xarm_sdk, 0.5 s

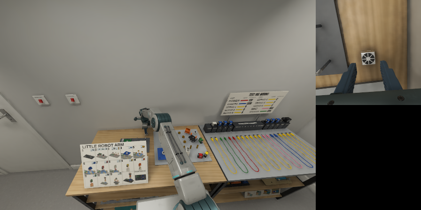R 727 166 64, 0 -1 -100, 99 -11 0, 41. Base. Camera 11 139 857, 81 -10 -57, -12 -99 0
arm.set_servo_cartesian([726.8, 166.4, 64.3, 179.9, 0.6, 83.9])
arm.set_gripper_position(318)
base.move(0.0, 0.0, 0.0)

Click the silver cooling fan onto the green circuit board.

arm.set_servo_cartesian([726.6, 166.4, 18.5, 180.1, 0.2, 84.4])
